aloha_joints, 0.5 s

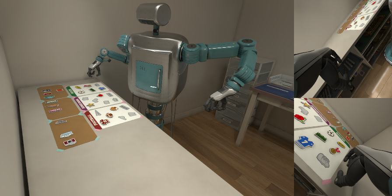R joints -44 5 80 129 75 -75 -30, 110 -531 51, 0 0 -100, 95 -30 0, 21, tips 16 22 106, 17 72 108, 6 44 74. L joints 79 125 -87 124 125 -47 -59, 273 459 132, 0 0 -100, -77 64 0, 28, tips 16 -17 107, 16 -76 107, 6 -44 75. Torso joints 261. Base. Camera 1115 546 535, -80 -44 -41, -51 86 7
[1.377, 2.186, -1.519, 2.163, 2.182, -0.828, -1.024, 0.29, 0.016, -0.017, 0.107, 0.016, -0.076, 0.107, 0.006, -0.044, 0.075, -0.773, 0.095, 1.391, 2.244, 1.317, -1.309, -0.517, 0.22, 0.016, 0.022, 0.106, 0.017, 0.072, 0.108, 0.006, 0.044, 0.074, 0.261, 0.000, 0.000, 0.000]

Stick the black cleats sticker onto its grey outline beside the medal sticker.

[1.377, 2.187, -1.517, 2.163, 2.183, -0.830, -1.023, 0.29, 0.017, -0.017, 0.106, 0.016, -0.077, 0.107, 0.006, -0.044, 0.075, -0.406, 0.383, 1.062, 2.268, 0.562, -1.504, 0.369, 0.22, 0.016, 0.022, 0.107, 0.017, 0.072, 0.108, 0.006, 0.044, 0.074, 0.260, 0.000, 0.000, 0.000]
